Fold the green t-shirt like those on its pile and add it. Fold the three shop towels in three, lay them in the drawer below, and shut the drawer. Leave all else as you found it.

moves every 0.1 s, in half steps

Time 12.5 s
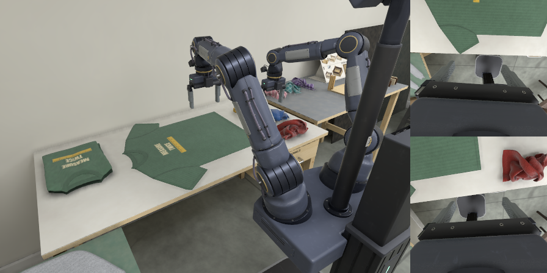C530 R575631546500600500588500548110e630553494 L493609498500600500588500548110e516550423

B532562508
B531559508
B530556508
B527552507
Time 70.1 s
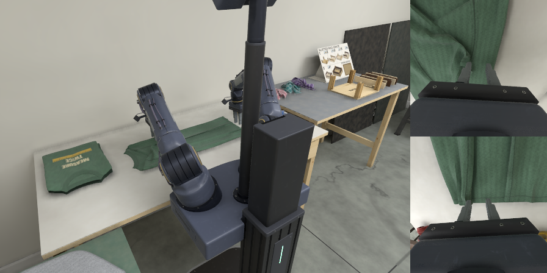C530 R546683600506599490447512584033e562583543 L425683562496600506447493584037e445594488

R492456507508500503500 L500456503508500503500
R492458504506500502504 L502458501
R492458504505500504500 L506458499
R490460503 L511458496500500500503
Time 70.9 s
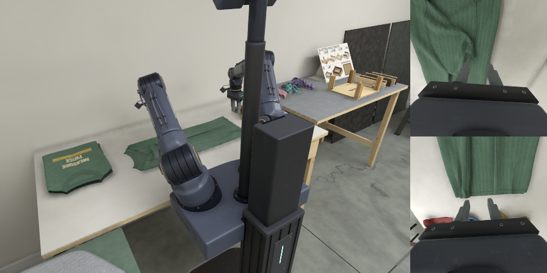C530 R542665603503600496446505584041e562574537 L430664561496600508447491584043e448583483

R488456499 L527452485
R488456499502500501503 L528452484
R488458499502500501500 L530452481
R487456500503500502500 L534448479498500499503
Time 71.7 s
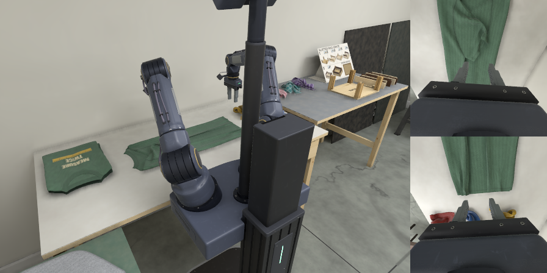C530 R537646603501600499446501584048e562568532 L446643553496600507446492584050e456567473

R488452496 L547444469
R487454495502500501500 L547446469
R491472495 L530466478
R498490496500500500503
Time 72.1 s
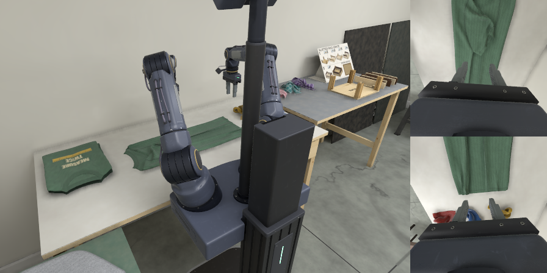C530 R535639602500600500446500584048e561566530 L454634548496600507446493584050e460560467

hold
hold
R500498497
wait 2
R500492497 L498494496
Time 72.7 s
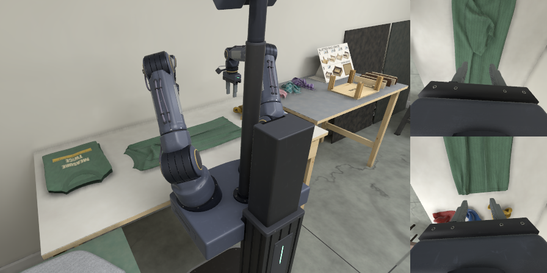C530 R535639602500600500446500584051e561566530 L454634549497600506446493584050e460560468

R500480497e497484500 L500480497e492488504
R500464497e497466500 L500464497e494470505
R498452496e497456500 L498454496500500500500e498460503
R498454496e499460502 L500456497e499462504
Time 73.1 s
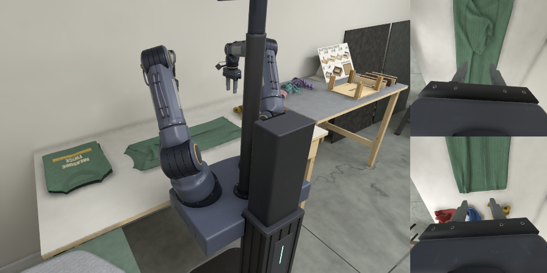C530 R535632602500600500446500584051e561559529 L454627548497600506446493584050e459554467

R500462497e498462503 L500462497e499464504
R500478497e498478503 L500478497e499478504
hold
hold
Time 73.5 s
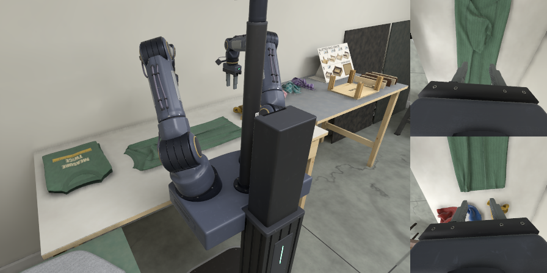C530 R535627602500600500446500584051e561554530 L454622549497600506447493584050e459549468

hold
hold
B500499500
B503494500
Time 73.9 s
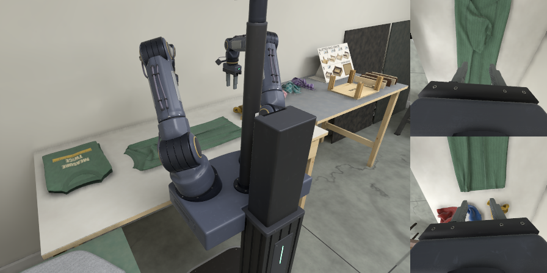C530 R535627602500600500446500584051e561554530 L454622549497600506447493584050e459549468

B507484500
B512473501
B516464501
B519456501
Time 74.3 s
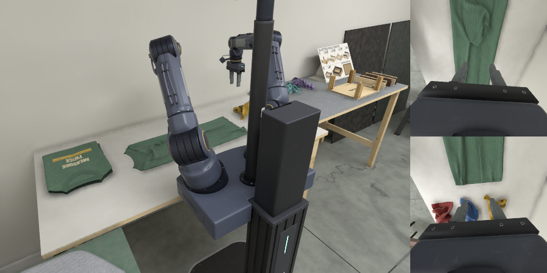C530 R542627614500600500446500584051e568554539 L462622560497600506446493584050e465549477

B521449500
B524443501
B526441501
B526440501
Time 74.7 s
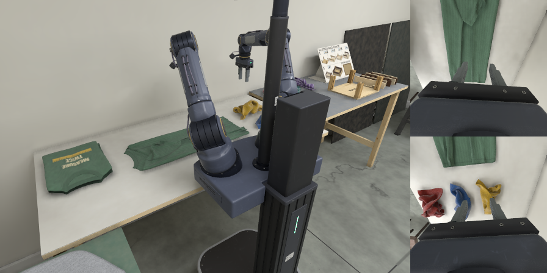C530 R558627636500600500446500584051e582554561 L477622582497600506446493584050e480549498

B526441501
B524445501
B522449501
B519455501
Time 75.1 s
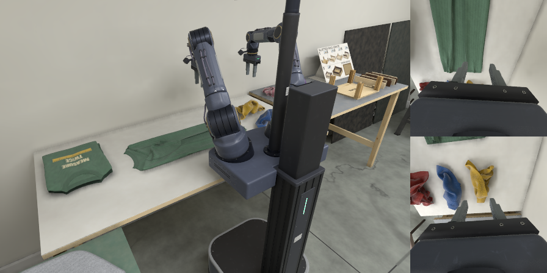C530 R570627655500600500446500584051e597554582 L490622601497600506446493584050e495549520

B516464500
B512473500
B507484500
hold
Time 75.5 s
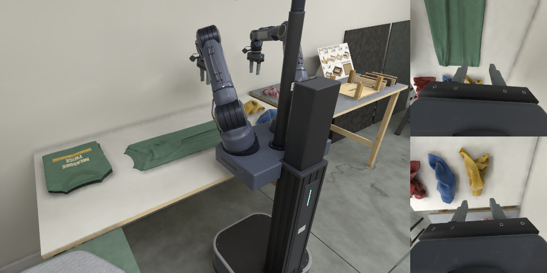C530 R578627667500600500446500584051e605554593 L498622612496600506446493584050e503549531

hold
hold
hold
hold
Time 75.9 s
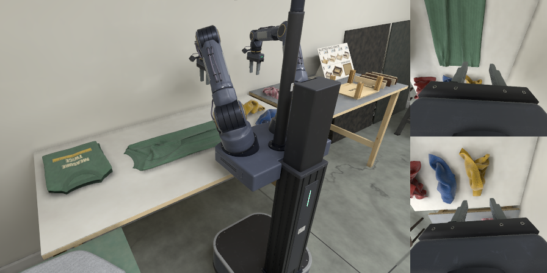C530 R578627666500600500446500584051e605554594 L497622612497600506446493584050e503549531

hold
hold
R497498495 L502500494
R483502489 L518506484499500502500
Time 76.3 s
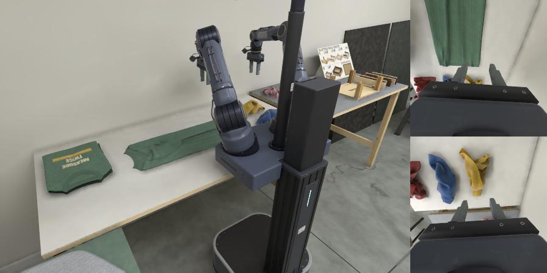C530 R577627666500600500446500584051e605554594 L498623612496600506446493584050e503549531

R468506483499500502497 L535514471
R457510477498500503500 L547520463496500502500
R453512476498500503500 L553524458496500502497
R448516475498500506500 L557528456496500502500
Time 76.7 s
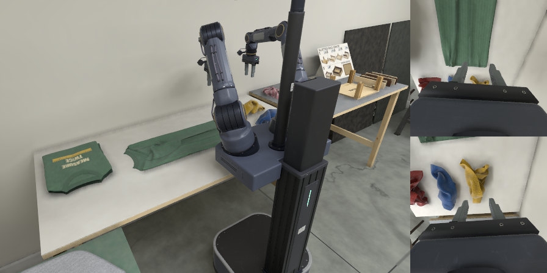C530 R568630662498600498446500584048e602554593 L509628604495600503446494584050e507545528

R445520473498500506500 L561530454495500503500
R442522470498500506500 L565536452495500503500
R439526470496500505500 L565538452495500503500
R442530470496502505500 L563540455495500503500
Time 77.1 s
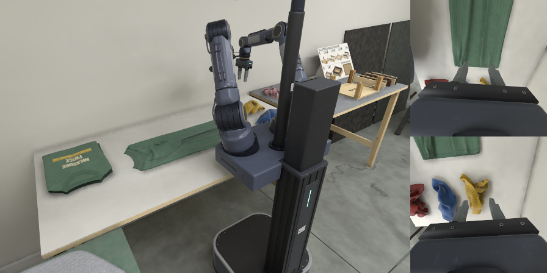C530 R555636656494600496446500584048e598554593 L523636595492600499446496584047e513543526

R441534469498502506496 L566544458492500504497
R445536470498500506500 L561548464492500504500
R446540468495500506500 L557550469492500504500
R452540470497500508500 L550550478495500503500
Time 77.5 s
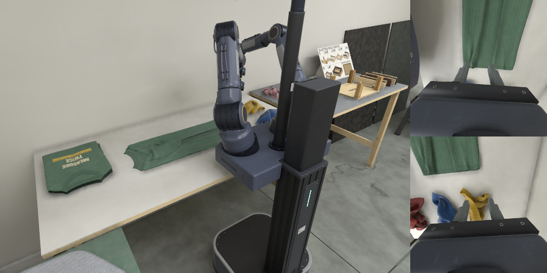C530 R543645649489599493446500584044e594557595 L536647588489599493446499584044e522544529

R455544470497500508500 L546552483496500505500
R460548474497500508500 L540552488495500506500e534530534
R463552473497500508500 L537554491495500506500
R464554475497500508500 L535556494495500506500
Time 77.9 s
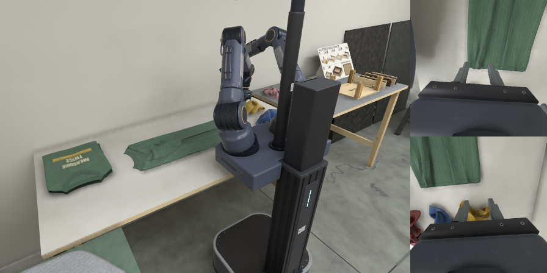C530 R535656644484598490446500584044e590560597 L545659586484598490446500584044e530550536

R467556474495500506500 L533556493497500508500
R473556476495500506500 L529552495497500508500
R473556476497500508500 L526552495495500506497
R476554479497500508500 L522550497496500505497
